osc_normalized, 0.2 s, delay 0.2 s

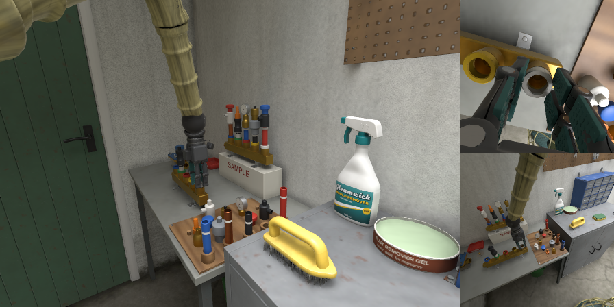R 790 -187 100, 0 -1 -100, -68 -73 1, 32. Camera 15 -543 449, 92 27 -28, 27 -96 -4

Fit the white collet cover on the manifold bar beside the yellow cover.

[0.000, 0.000, 0.000, 0.000, 0.000, 0.000, 0.60]
